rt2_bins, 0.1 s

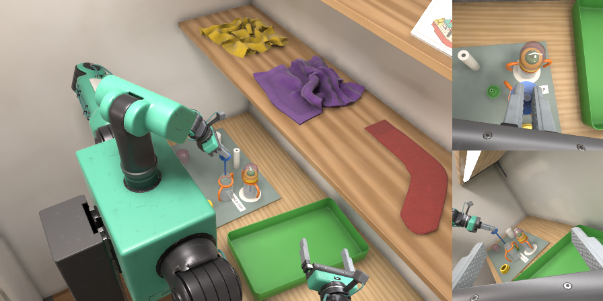R 431 -205 380, 49 87 -11, 80 -49 -35, 110. L 444 350 255, 55 -16 -82, -28 -96 0, 11. Base. Camera -87 -629 1339, 35 63 -69, 87 -49 -1

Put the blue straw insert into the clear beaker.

0 128 128 128 128 128 128 0 128 128 124 128 128 128 237 128 128 128
